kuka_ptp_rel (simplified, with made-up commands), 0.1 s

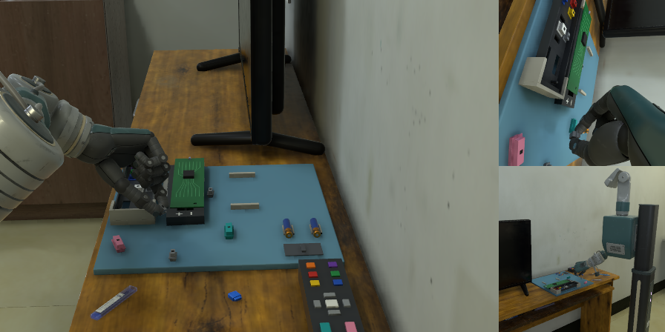R joints 42 51 -95 133 -17 -82 36, 402 -125 66, 49 -50 -72, 71 70 -1, 0, tips 15 37 125, 16 58 125, 7 44 70, -10 41 62, -21 40 56. Torso joints 625. Base. Camera 253 -1047 516, 27 88 -39, 95 -30 -1

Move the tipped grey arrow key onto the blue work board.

PTP_REL {A1 -0.59, A2 -0.35, A3 -0.46, A4 -1.10, A5 -1.35, A6 0.19, A7 0.08}
